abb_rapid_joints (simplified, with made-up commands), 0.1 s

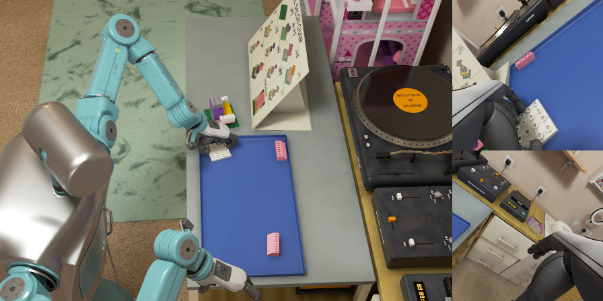R joints 118 37 -73 112 -106 99 -109, 533 -131 249, 0 0 -100, 100 0 0, 96, tips 15 -12 123, 21 106 124, 4 106 125. L joints 33 110 -49 137 36 -51 96, 399 454 10, 0 0 -100, -86 -50 0, 34, tips 15 -13 109, 16 -81 110, 6 -44 74. Torso joints 180. Base. Camera 614 -725 1500, -10 62 -78, 98 18 2
T_ROB_R: MoveAbsJ [118.2,36.7,-73.1,111.9,-106.3,99.1,-108.8], v10, fine, tool0;
T_ROB_R: g_MoveTo 96.0;
T_ROB_R: Set_thumb [15.0,-12.0,123.1];
T_ROB_R: Set_index [21.2,105.6,124.3];
T_ROB_R: Set_middle [4.0,106.3,125.3];
T_ROB_L: MoveAbsJ [33.1,109.8,-48.7,136.7,36.5,-51.2,95.6], v10, fine, tool0;
T_ROB_L: g_MoveTo 34.3;
T_ROB_L: Set_thumb [15.4,-12.9,109.5];
T_ROB_L: Set_index [15.7,-80.8,110.4];
T_ROB_L: Set_middle [6.4,-43.6,74.2];
Set_torso [180.3];
Set_base [0.0,0.0,0.0];

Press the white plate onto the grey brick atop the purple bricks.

T_ROB_L: MoveAbsJ [33.0,109.6,-48.7,136.6,36.3,-51.3,95.6], v10, fine, tool0;
T_ROB_L: g_MoveTo 29.6;
T_ROB_L: Set_thumb [15.9,-16.9,106.4];
T_ROB_L: Set_index [16.1,-76.8,107.5];
T_ROB_L: Set_middle [6.4,-43.7,73.6];
Set_base [0.0,-0.1,0.0];
